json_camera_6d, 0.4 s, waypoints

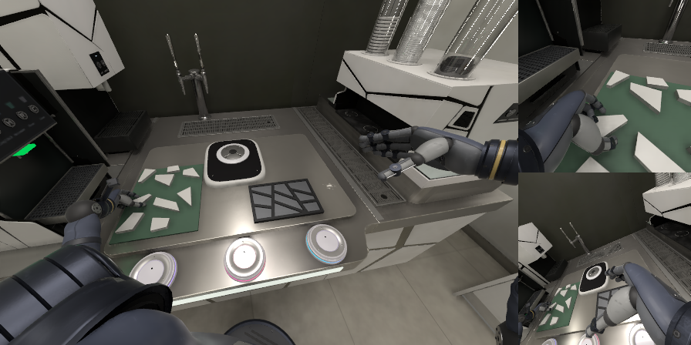R 230 -34 346, -87 26 42, 15 -67 73, 96, tips 15 -12 123, 21 106 124, 4 106 125, -13 107 122, -28 104 102. L -495 115 713, 37 31 87, 75 46 -48, 32, tips 16 -14 124, 15 -79 125, 6 -44 74, -10 -40 66, -21 -39 60. Camera 1522, 0 -73 -69
{"right": {"position": [0.230, -0.034, 0.346], "rotation": [-0.465, -0.697, -0.546, 0.149, -0.670, 0.728], "gripper": 0.096, "thumb": [0.015, -0.012, 0.123], "index": [0.021, 0.106, 0.124], "middle": [0.004, 0.106, 0.125], "ring": [-0.013, 0.107, 0.122], "little": [-0.028, 0.104, 0.102]}, "left": {"position": [-0.495, 0.115, 0.713], "rotation": [0.550, -0.833, 0.062, 0.748, 0.458, -0.481], "gripper": 0.032, "thumb": [0.016, -0.014, 0.124], "index": [0.015, -0.079, 0.125], "middle": [0.006, -0.044, 0.074], "ring": [-0.010, -0.040, 0.066], "little": [-0.021, -0.039, 0.060]}}

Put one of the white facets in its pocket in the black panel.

{"right": {"position": [0.231, -0.034, 0.346], "rotation": [-0.465, -0.697, -0.545, 0.150, -0.669, 0.728], "gripper": 0.096, "thumb": [0.015, -0.012, 0.123], "index": [0.021, 0.106, 0.124], "middle": [0.004, 0.106, 0.125], "ring": [-0.013, 0.107, 0.122], "little": [-0.028, 0.104, 0.102]}, "left": {"position": [-0.494, 0.118, 0.715], "rotation": [0.549, -0.833, 0.064, 0.748, 0.456, -0.482], "gripper": 0.027, "thumb": [0.015, -0.019, 0.124], "index": [0.015, -0.075, 0.125], "middle": [0.006, -0.044, 0.074], "ring": [-0.010, -0.040, 0.066], "little": [-0.021, -0.039, 0.060]}}
